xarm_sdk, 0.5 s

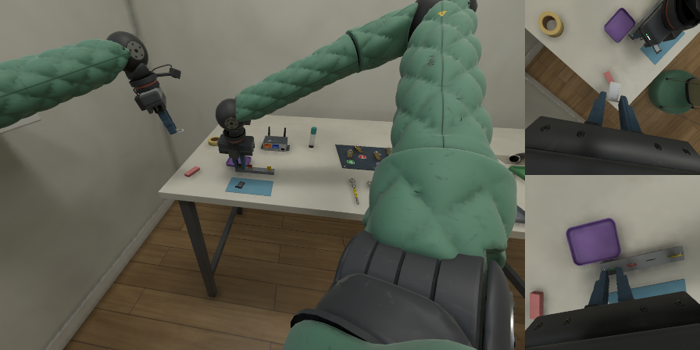R 617 -457 31, 15 -21 -97, -81 -58 0, 14. L 744 -300 181, -10 -24 -97, -91 41 0, 23. Camera 123 -69 425, 57 -58 -58, -71 -70 0
right.set_servo_cartesian([616.8, -456.7, 30.8, -179.9, -14.8, -54.5])
right.set_gripper_position(111)
left.set_servo_cartesian([744.1, -299.5, 181.0, -180.0, -14.9, -114.0])
left.set_gripper_position(181)

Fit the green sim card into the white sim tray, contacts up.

right.set_servo_cartesian([616.6, -456.7, 50.2, -179.9, -15.0, -54.5])
right.set_gripper_position(104)
left.set_servo_cartesian([743.7, -300.0, 180.7, -180.0, -14.9, -113.9])
left.set_gripper_position(160)
